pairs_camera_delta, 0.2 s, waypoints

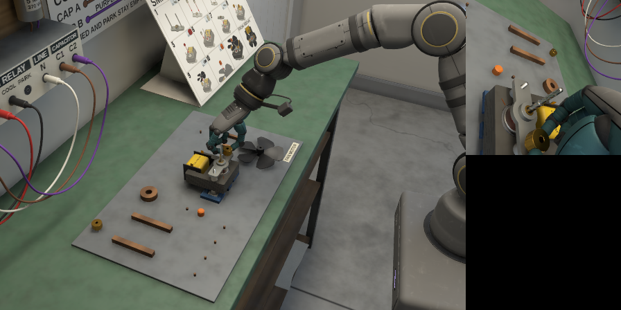R -15 -7 1072, -3 78 63, -91 24 -34, 9, tips 14 23 91, 15 52 92, 5 37 59. Base. Camera 1608, 3 -77 -63

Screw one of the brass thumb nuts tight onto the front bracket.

position x=+0 y=+1 z=-1 grip=+4 thumb thumb_x=+0 thumb_y=-2 thumb_z=+0 index index_x=+0 index_y=+4 index_z=-1 middle middle_x=+0 middle_y=+0 middle_z=+0 | base forward=+0 left=+0 turn_left=+0.0
